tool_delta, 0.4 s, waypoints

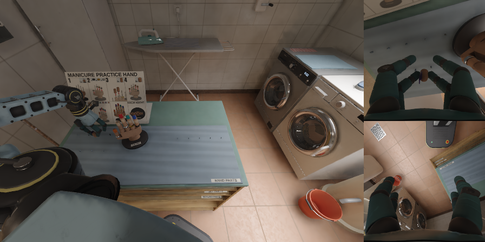R 347 176 54, 0 100 0, -88 0 48, 112, tips 19 -66 131, 19 66 131, -19 66 131, -19 -66 131. L -415 526 393, 0 100 1, 98 0 -22, 32, tips 19 24 131, 19 -24 131, -19 -15 130, -19 14 130. Base. Head 29 49. Camera 632, 0 75 66, 100 0 0

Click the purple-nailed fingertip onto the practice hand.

R500500500500500500500i500500500m500500500r500500500 L507515469500500426501i500500500m500512495r500488495 B500500500
